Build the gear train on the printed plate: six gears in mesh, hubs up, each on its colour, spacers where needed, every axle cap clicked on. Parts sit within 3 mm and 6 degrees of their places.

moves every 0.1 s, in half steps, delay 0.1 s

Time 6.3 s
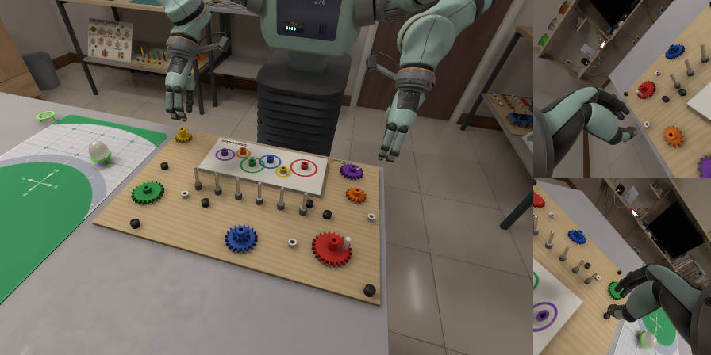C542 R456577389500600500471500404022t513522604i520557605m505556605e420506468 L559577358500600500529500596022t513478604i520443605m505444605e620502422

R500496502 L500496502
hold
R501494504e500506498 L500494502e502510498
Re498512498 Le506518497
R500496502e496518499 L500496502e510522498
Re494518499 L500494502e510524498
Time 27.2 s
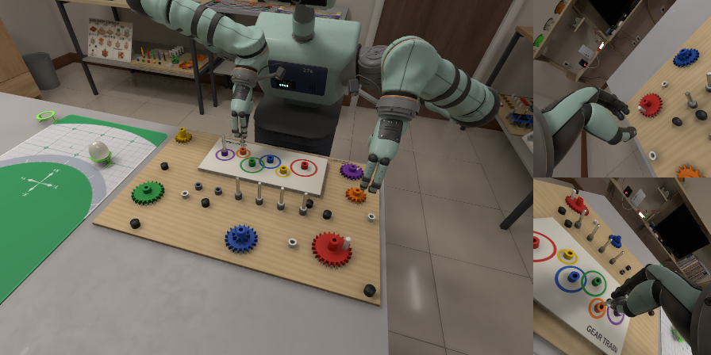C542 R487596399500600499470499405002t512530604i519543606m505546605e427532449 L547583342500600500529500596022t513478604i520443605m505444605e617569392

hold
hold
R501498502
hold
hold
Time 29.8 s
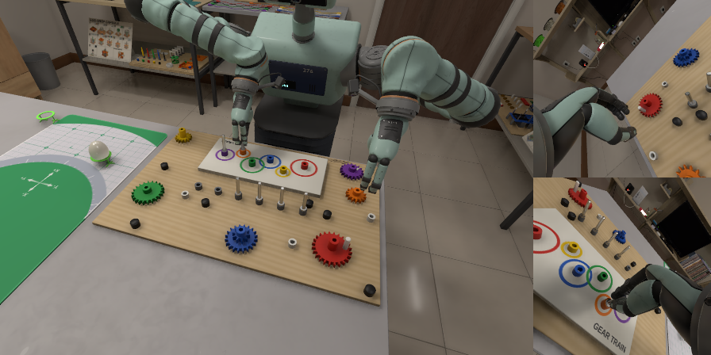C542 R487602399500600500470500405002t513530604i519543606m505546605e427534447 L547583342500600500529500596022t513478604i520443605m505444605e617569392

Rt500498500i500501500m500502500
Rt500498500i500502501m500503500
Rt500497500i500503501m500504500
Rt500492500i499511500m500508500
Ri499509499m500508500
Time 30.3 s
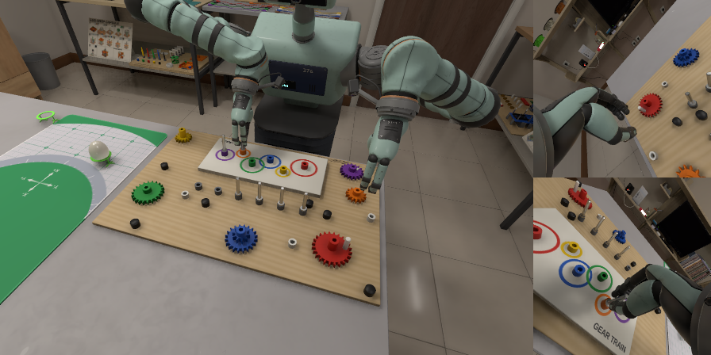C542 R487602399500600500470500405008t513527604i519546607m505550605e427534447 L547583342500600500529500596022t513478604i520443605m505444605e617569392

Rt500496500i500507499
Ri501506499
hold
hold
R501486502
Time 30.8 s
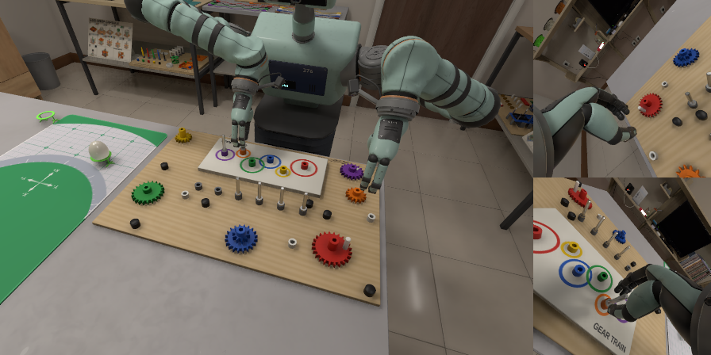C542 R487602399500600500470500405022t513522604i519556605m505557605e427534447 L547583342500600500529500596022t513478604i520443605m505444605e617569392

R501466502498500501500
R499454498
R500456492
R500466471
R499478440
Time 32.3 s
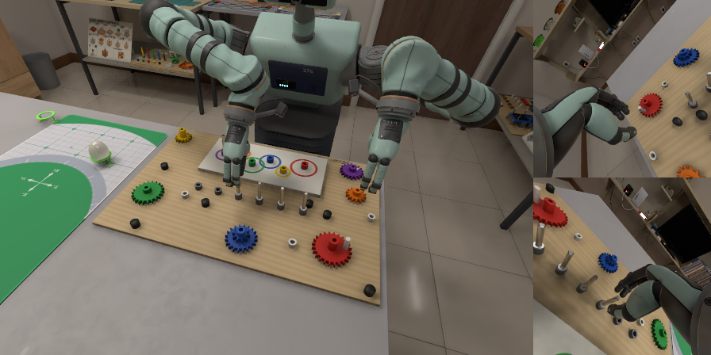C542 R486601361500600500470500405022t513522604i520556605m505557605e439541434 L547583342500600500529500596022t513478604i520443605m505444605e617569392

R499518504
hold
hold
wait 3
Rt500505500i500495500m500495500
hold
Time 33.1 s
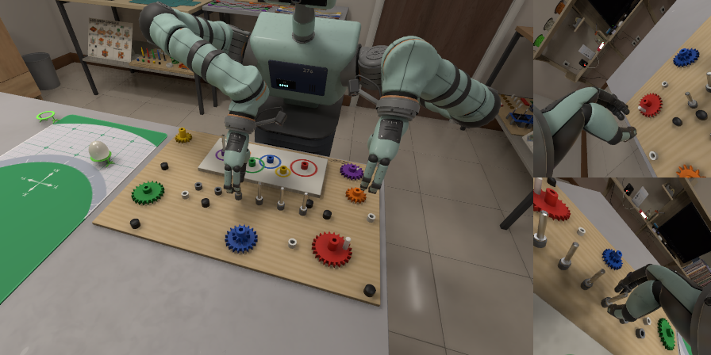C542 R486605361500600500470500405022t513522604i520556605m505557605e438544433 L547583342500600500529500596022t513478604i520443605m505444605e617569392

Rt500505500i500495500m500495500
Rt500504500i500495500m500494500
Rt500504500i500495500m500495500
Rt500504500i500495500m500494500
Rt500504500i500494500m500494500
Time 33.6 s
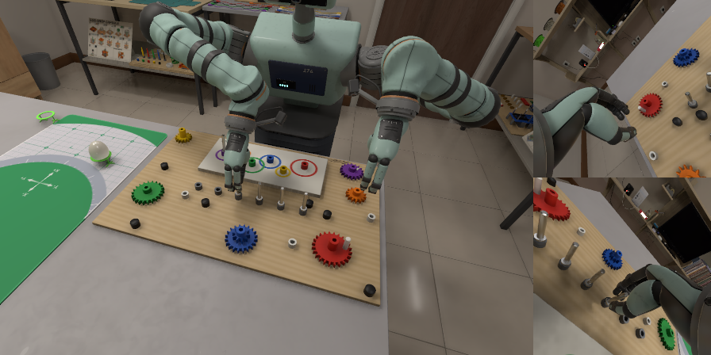C542 R486605361500600500470500405008t513528604i520549606m506549606e438544433 L547583342500600500529500596022t513478604i520443605m505444605e617569392

Rt500504500i500494500m500494500
Rt500502500i500496500m500497500
Rt500502499i500499499m500499499
Ri500500499
Ri500500499
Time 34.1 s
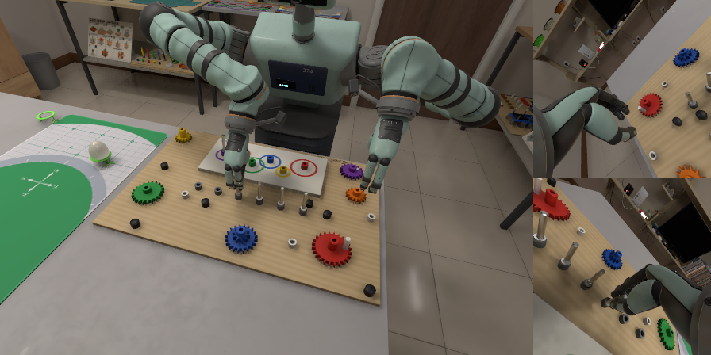C542 R486605361500600500470499405002t513530605i520544606m506544606e438544433 L547583342500600500529500596022t513478604i520443605m505444605e617569392

Ri500502499
hold
hold
R499476502
R500454506501500498500
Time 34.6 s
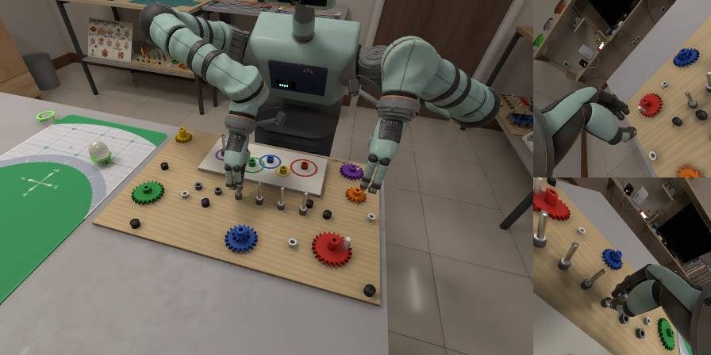C542 R486605362500600500470500405002t513530604i520545605m506545606e438544433 L547583342500600500529500596022t513478604i520443605m505444605e617569392

R507446529
R514448554
R521462577
R522480589
R521500586
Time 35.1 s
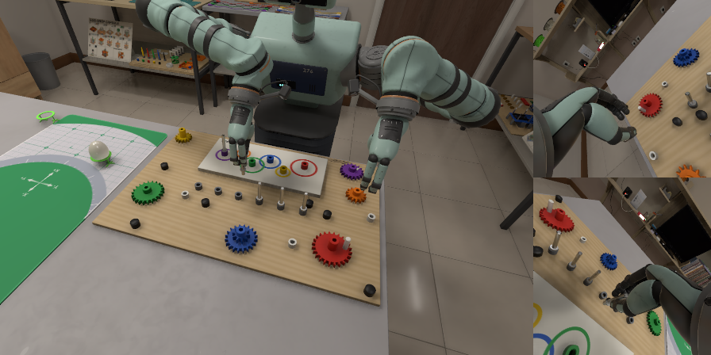C542 R489593372501600500470500405002t513531604i520546605m506545606e436536439 L547583342500600500529500596022t513478604i520443605m505444605e617569392

R517512572
R511516545
R504516520
R502510506
Rt501502500i500499500
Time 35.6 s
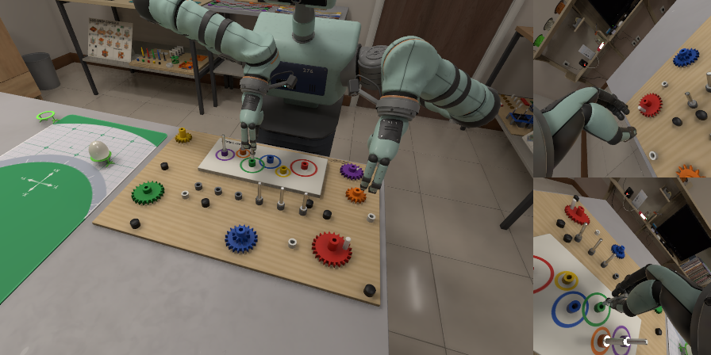C542 R493596387501600500470500405002t513531604i520546605m506545606e435533442 L547583342500600500529500596022t513478604i520443605m505444605e617569392

hold
hold
Ri499498499
R499498502
Rt500502499
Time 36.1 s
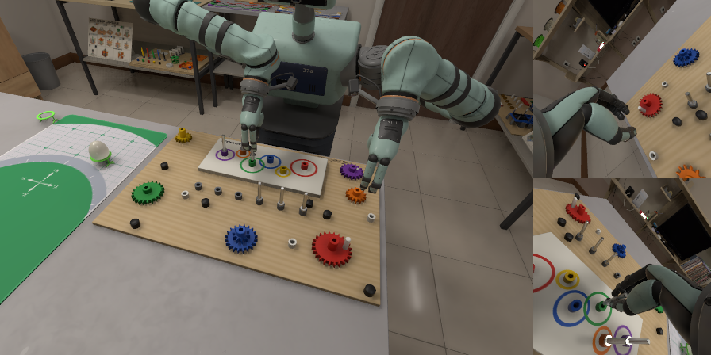C542 R494597387501600500470500405002t514531605i520546605m506545606e435534441 L547583342500600500529500596022t513478604i520443605m505444605e617569392

hold
hold
R498498507498498501500
R496500509499498502500
R498504507
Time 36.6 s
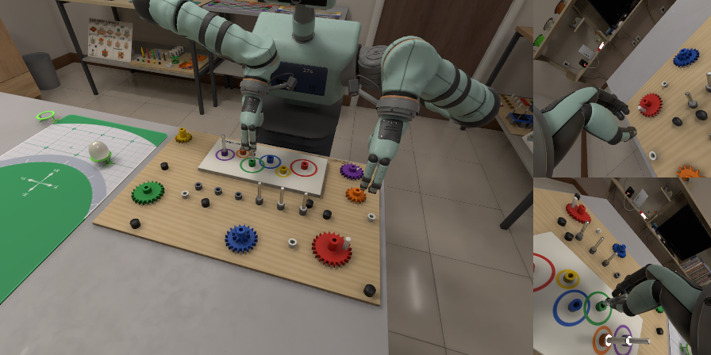C542 R493597387500600500470500404002t513531604i520546605m506545606e434534442 L547583342500600500529500596022t513478604i520443605m505444605e617569392

R501506504
R501508502
R499508502
R499508502
R498508501
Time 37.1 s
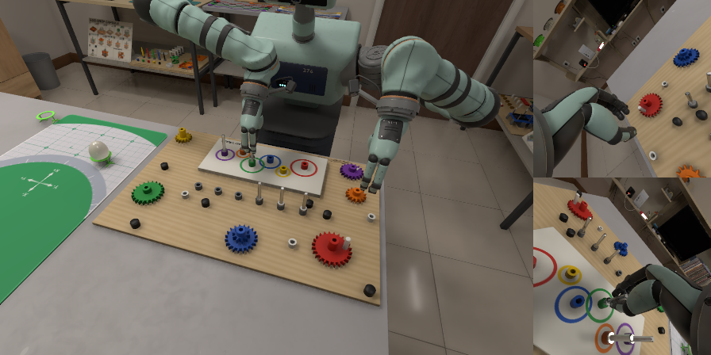C542 R493600388499600500471500404002t513531604i520546605m506545605e435534441 L547583342500600500529500596022t513478604i520443605m505444605e617569392

R500506500
R501504502
hold
hold
hold
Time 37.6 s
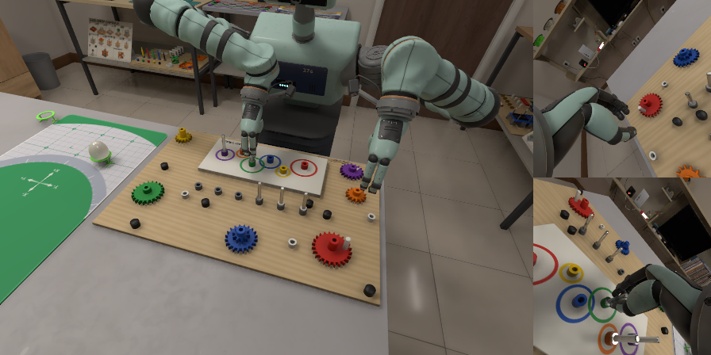C542 R493602387500600500471500404002t513531604i520546605m506545605e435535440 L547583342500600500529500596022t513478604i520443605m505444605e617569392

Rt500501500i500499500
Rt500499500i500499500m500499500
Ri500501500m500501500
Rt500498500i500502500m500502500
Rt500498500i500503500m500503500
Rt500497500i500504500m500504500
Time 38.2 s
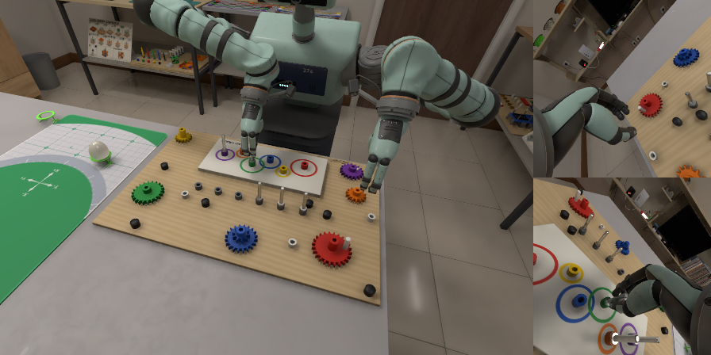C542 R493602387500600500471500404005t513529604i520547605m506546605e435535440 L547583342500600500529500596022t513478604i520443605m505444605e617569392

Rt500492500i500508500m500511500
Rt500494500i500508500
hold
hold
hold
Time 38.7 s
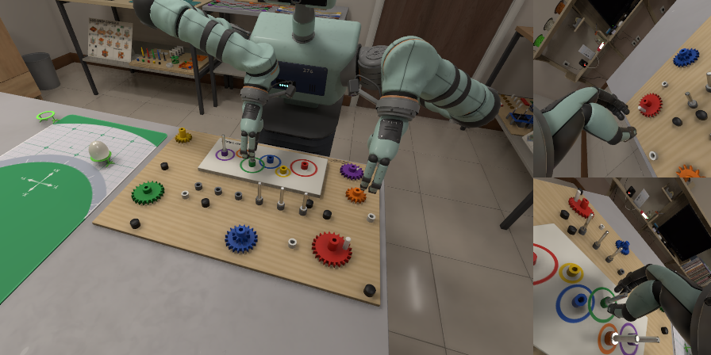C542 R493602387500600500471500404021t513523604i520556605m506557605e435535440 L547583342500600500529500596022t513478604i520443605m505444605e617569392

hold
R494488502t499497500i500503500m500502500 L495490504
R488470501 L489478505
R467458501499502498500 L468474513
R437454500 L438478522
R414458498t500499500 L414488527
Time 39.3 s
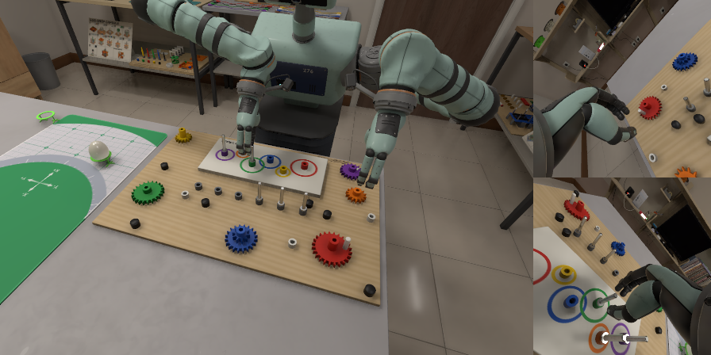C542 R490597387500600500470500405026t513520604i520559605m506559606e432534444 L544580343500600500530500596022t513478604i520443605m505444605e614567391

R404464499 L405496530
R403470497 L405506532500502500500
R403472497 L409512531
R403476497e459514554 L411522530
R402480500e465514552 L413532530
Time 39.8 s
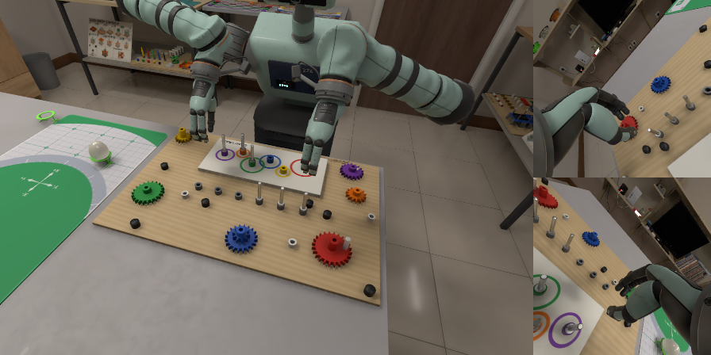C542 R464588386501600500470500405027t512519604i520559605m506559606e416536460 L520581351501600500530500595022t513478604i520443605m505444605e595564386

R401482498 L422544525
R403482497 L431560522
R410488497 L451570518
R420496498 L476570511
R444502500 L492556507e494550500
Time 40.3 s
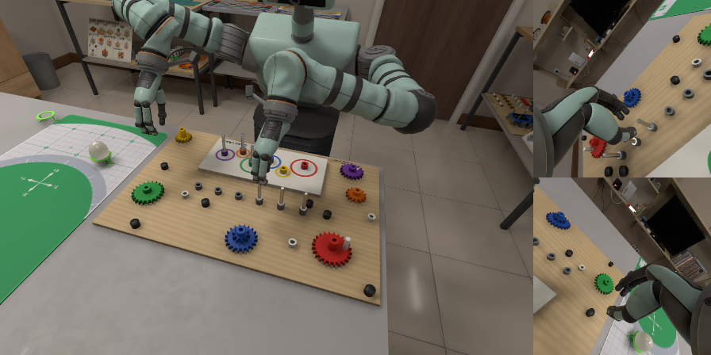C542 R437584386501600500470500405027t512519604i520559605m506559606e408540474 L499595357501600500530500595022t513478604i520443605m505444605e579571384

R473508500 L501534502
R492508500 L502516501
hold
L503498503
hold
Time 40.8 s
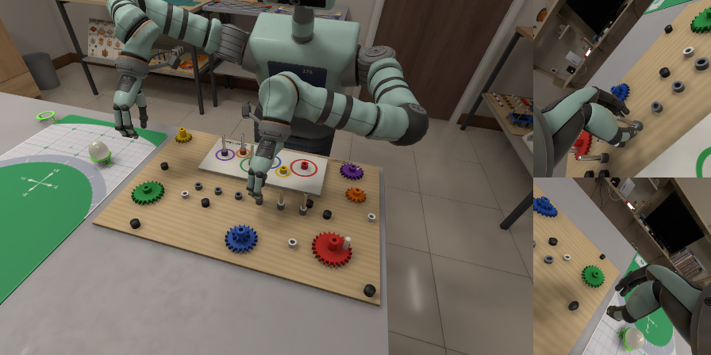C542 R429586385500600500470500405027t512519604i520559605m506559606e406543477 L498605358500600500530500595022t513478604i520443605m505444605e578577384

R502498501
hold
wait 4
R504494501
L502496501
hold
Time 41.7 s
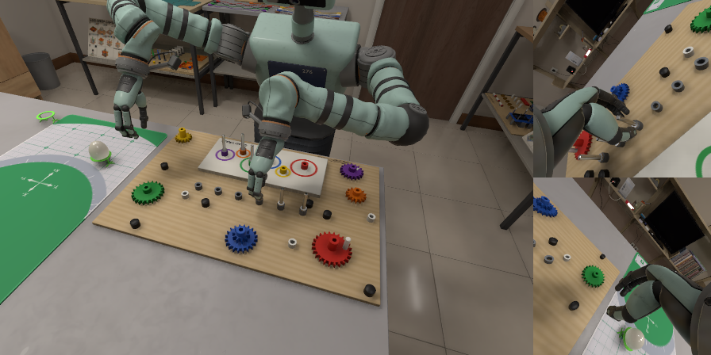C542 R429586385500600500470500405027t512519604i520559605m506559606e406543477 L498605358500600500530500595022t513478604i520443605m505444605e579577384

hold
L505496503
Lt500498500i500502500m500502500
Lt500496500i500504500m500504500
Lm500504500
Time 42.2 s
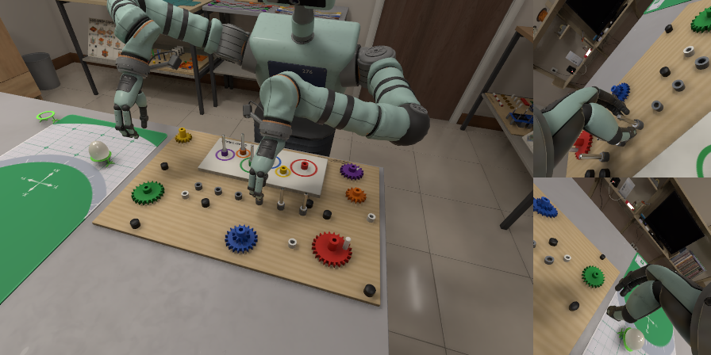C542 R429586385500600500470500405027t512519604i520559605m506559606e406543477 L499605358500600500530500595021t513477604i520444605m505444605e579577384

Lt500497500i500504500m500504500
Lt500497500i500504500m500504500
Li500504500m500504500
Lt500497500i500504500m500504500
Lt500497500i500505500m500505500
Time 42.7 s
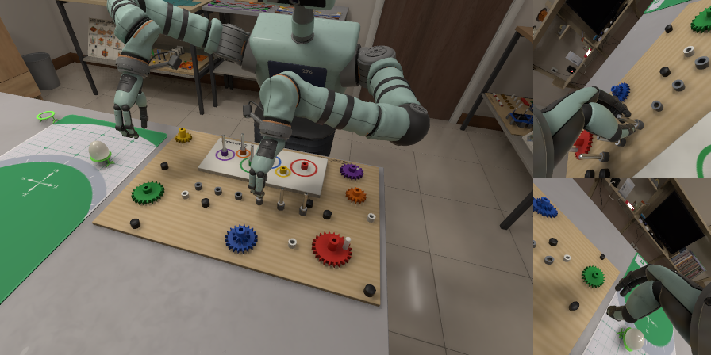C542 R429586385500600500470500405027t512519604i520559605m506559606e406543477 L499605358500600500530500595010t513473604i520450605m505451605e579577384

Lt500497500i500505500m500505500
Lt500497500i500505500m500505500
Lt500497500i500505500m500504500
Lt500499500i500501500m500500499
Lm500500499
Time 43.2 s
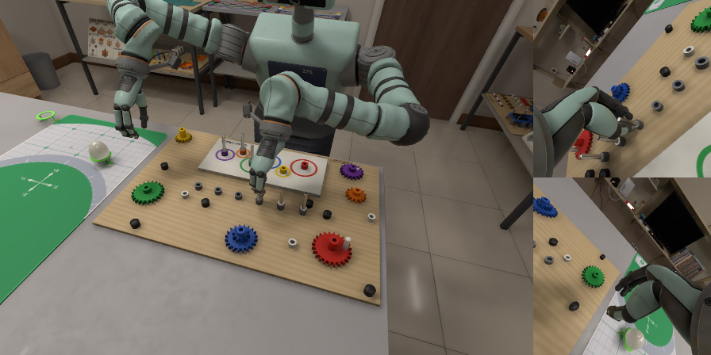C542 R429586385500600500470500405027t512519604i520559605m506559606e406543477 L499605358500600500530500595002t513470604i520455606m505456606e579577384

hold
hold
L503476503501500502500
L502456508
L505450524
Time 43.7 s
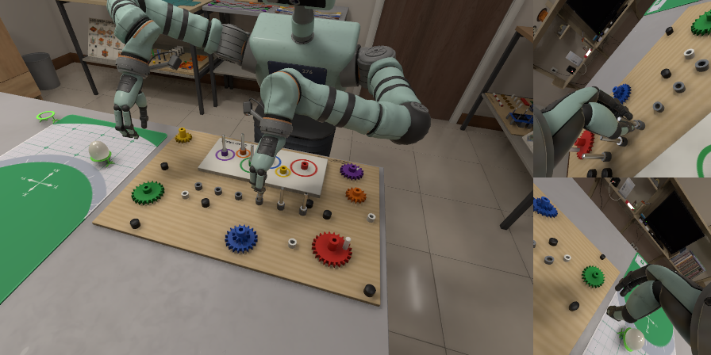C542 R429586385500600500470500405027t512519604i520559605m506559606e406543477 L499602358500600500530500595002t513470604i520455606m505456605e579576384

L511452545
L516462568i499501499
L517474587
L517486593
L516494591m500500501
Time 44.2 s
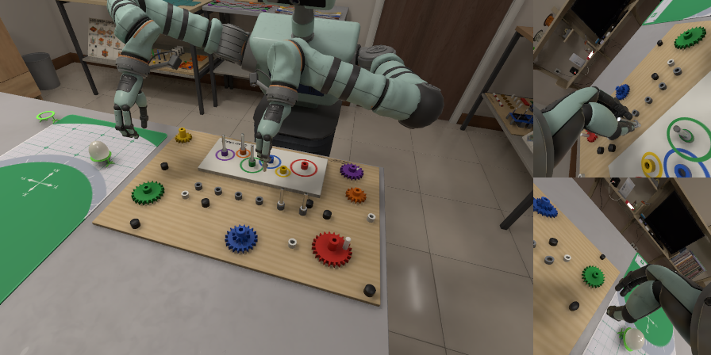C542 R429586385500600500470500405027t512519604i520559605m506559606e406543477 L502593375499600500530501595002t513470604i520455605m505456605e581566384

L515504581i500501500
L512512563e494490502
L509516537
L504514515m500500499
L504506505
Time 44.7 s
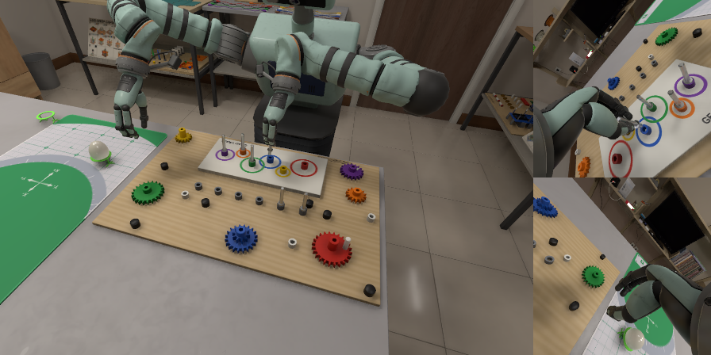C542 R429586385500600500470500405027t512519604i520559605m506559606e406543477 L505596390499600500530500595003t513470604i520455605m505455606e582559385

L503500503
hold
hold
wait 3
L501498504
L501500504498500501500
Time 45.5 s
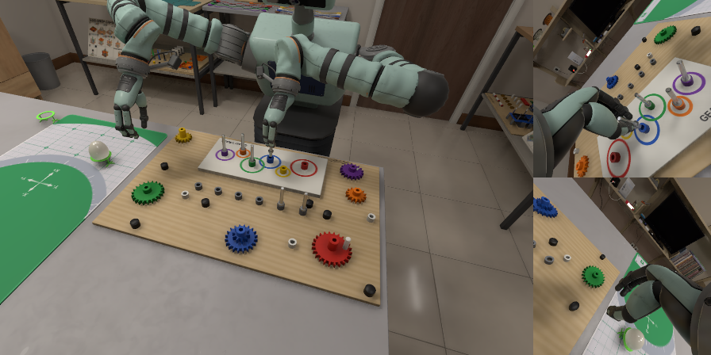C542 R429586385500600500470500405027t512519604i520559605m506559606e406543477 L505597391500600500530500595003t513470604i520455605m505455605e582560385

L501504504
L503508503
L502510501
L502508499
L502508501
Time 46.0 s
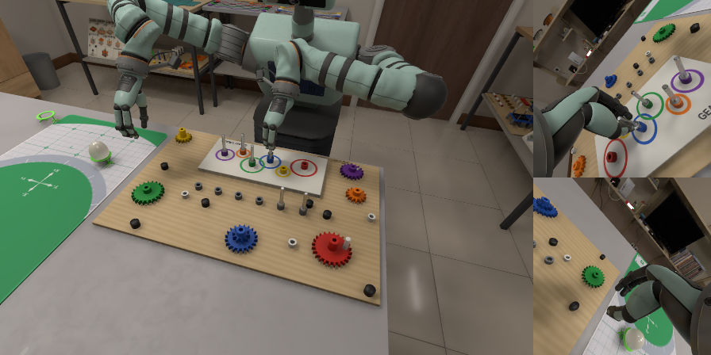C542 R429586385500600500470500405027t512519604i520559605m506559606e406543477 L505599391499600500530501595003t513470604i520455605m505455605e581561385

L502508501
L502506501
L501504502
L501500502
hold
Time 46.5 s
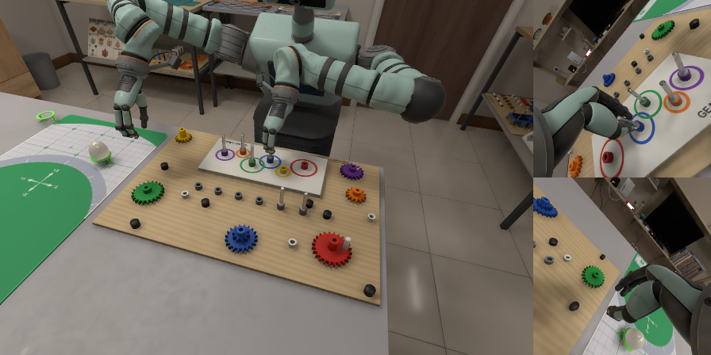C542 R429586385500600500470500405027t512519604i520559605m506559606e406543477 L505602391499600500530501595003t513470604i520455605m505455605e581563385

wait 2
Lt500499500i500501500
Lt500501500i500499500m500499500
Lt500502500i500498500m500498500
Lt500503500i500497500m500497500
Lt500504500i500496500m500496500
Lt500508500i500490500m500490500
Lt500505500
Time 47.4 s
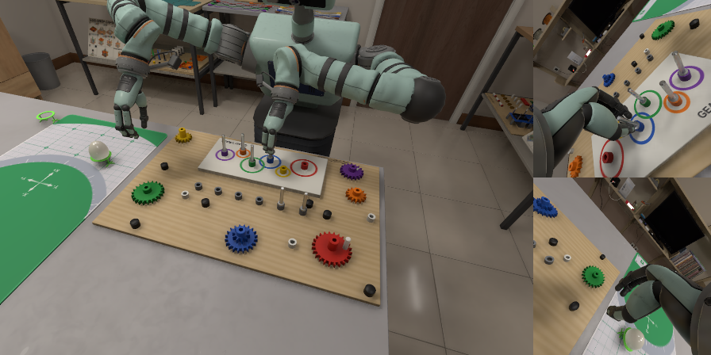C542 R429586385500600500470500405027t512519604i520559605m506559606e406543477 L505602391499600500530500595008t513473604i520452605m505452605e581563385

hold
hold
hold
hold
L502484501
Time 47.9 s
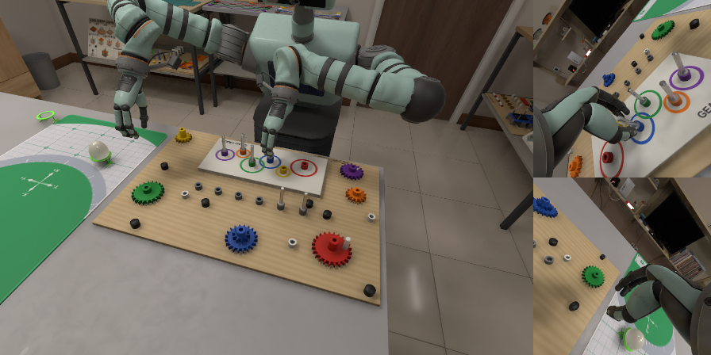C542 R429586385500600500470500405027t512519604i520559605m506559606e406543477 L505602391499600500530500595022t513478604i520443605m505444605e581563385

L502460501
L502440501499500498500e498468507
L502430501e498462509
L504436484e507480504
R502498501 L510454457
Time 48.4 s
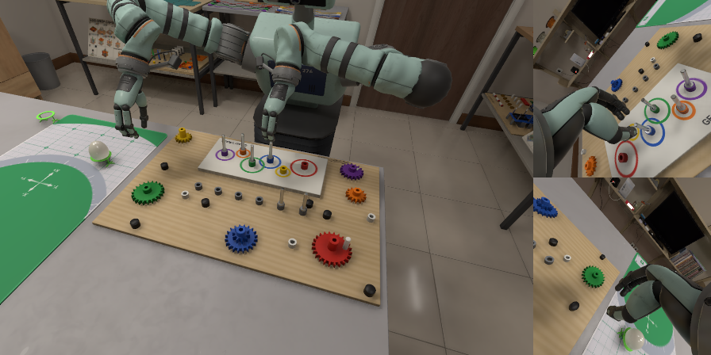C542 R429586385500600500470500405027t512519604i520559605m506559606e406543477 L505589390500600499530500595022t513478604i520443605m505444605e581555386

L515474431
L516492414
L518510405500498500500
L518522405e514568490
L518534413
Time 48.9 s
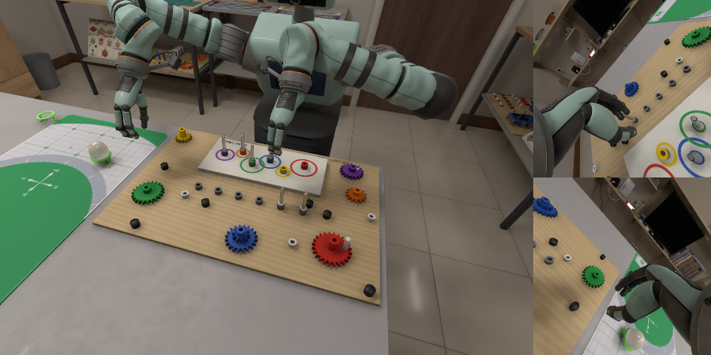C542 R429586385500600500470500405027t512519604i520559605m506559606e406543477 L508586369501600501530499596022t513478604i520443605m505444605e587561385

L516546427
L511554451
L506560477
L503554495
L501538502
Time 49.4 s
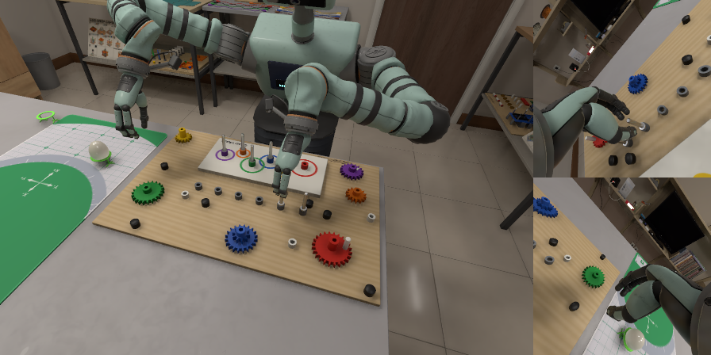C542 R429586385500600500470500405027t512519604i520559605m506559606e406543477 L511600354501600501529499596022t513478604i520443605m505444605e589576384

L501520504
hold
hold
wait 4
L501496502501500502500t500497500i500503500m500502500
Lt500494500i500505500m500504500
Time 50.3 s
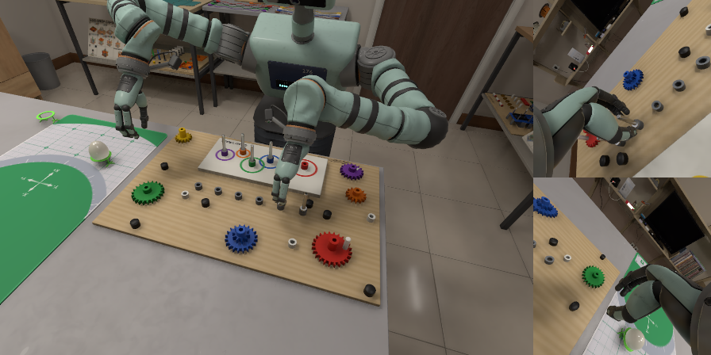C542 R429586385500600500470500405027t512519604i520559605m506559606e406543477 L511605354501600500529500596022t513478604i520443605m505444605e590579384

Li500505500
Lt500495500i500506500m500504500
Lt500496500i500506500m500504500
Lt500496500i500506500m500504500
Lt500496500i500506500m500504501
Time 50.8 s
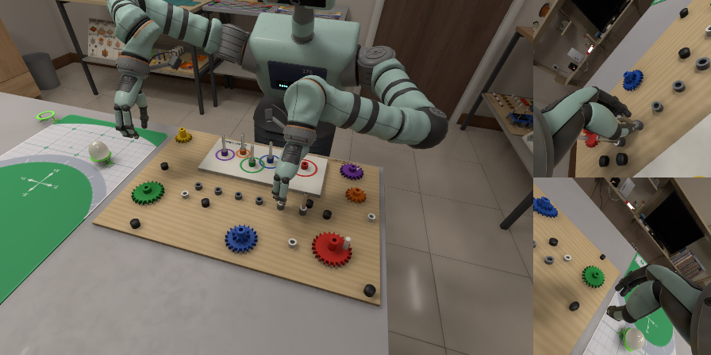C542 R429586385500600500470500405027t512519604i520559605m506559606e406543477 L510605354500600500529500596009t513471605i520450606m505449605e590579384

Lt500495500i500506500m500504501
Lt500495500m500505500
Lt500499499m500502499
Lt500498499
hold
